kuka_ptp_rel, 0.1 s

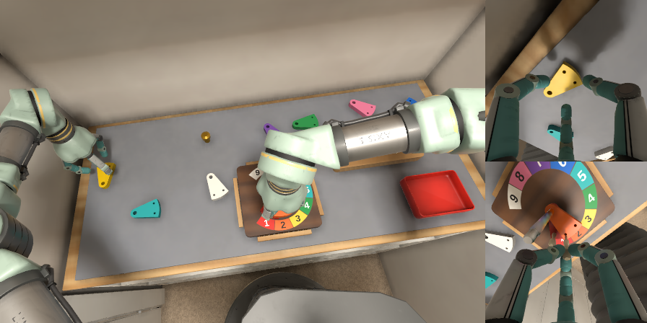R joints 110 0 -105 101 -97 86 46, 391 82 127, -1 0 -100, -91 -41 1, 7, tips 0 -10 146, 10 6 146, -10 6 146. L joints 97 57 -112 51 -108 100 -42, 517 579 58, -6 -1 -100, 100 -5 -6, 55, tips 0 36 146, 30 -18 146, -30 -17 146. Torso joints 299. Base. Camera 232 127 683, 43 6 -90, 3 -100 -5

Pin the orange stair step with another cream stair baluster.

R: PTP_REL {A1 -0.36, A2 0.06, A3 -0.12, A4 -0.27, A5 0.07, A6 -0.13, A7 -0.32}
R: GRIP(0.0)
L: PTP_REL {A1 -0.32, A2 0.02, A3 0.11, A4 0.02, A5 0.12, A6 -0.33, A7 0.16}
L: GRIP(54.8)
